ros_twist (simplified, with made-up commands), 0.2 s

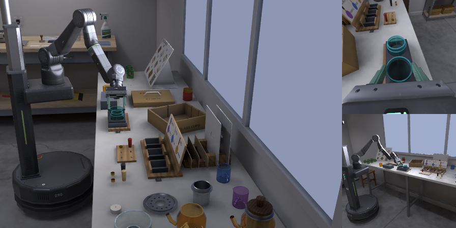R 316 -654 69, -20 -72 -67, -96 27 1, 69. Base. Camera -131 -2465 784, 36 86 -37, 92 -38 2

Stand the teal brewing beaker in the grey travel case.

twist: {linear: {x: 0.000, y: 0.000, z: 0.000}, angular: {x: 0.00, y: 0.00, z: 0.00}}
gripper: {position: 0.084}
cmd_vel: {linear: {x: 0.000, y: 0.000}, angular: {z: 0.00}}
